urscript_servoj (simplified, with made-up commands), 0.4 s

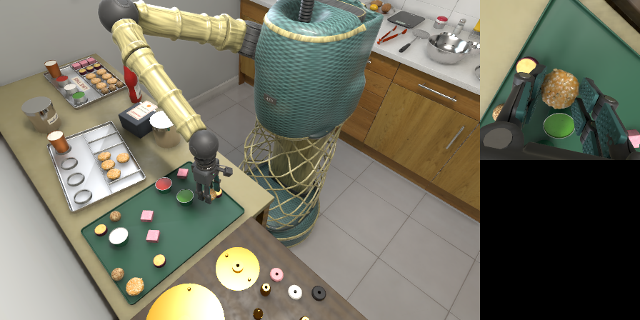R joints 114 19 59 116 102 60 -18, 591 59 90, 0 2 -100, 96 27 1, 46. Torso joints 609. Base. Camera 978 536 938, -50 -44 -74, -68 73 2
servoj([1.9896, 0.3375, 1.0245, 2.0307, 1.7807, 1.0388, -0.3156])
rq_move(150)
set_torso([0.609])
set_base([0.000, 0.000, 0.0000])

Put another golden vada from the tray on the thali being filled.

servoj([2.0012, 0.5310, 0.9805, 2.0647, 1.7487, 1.0629, -0.7280])
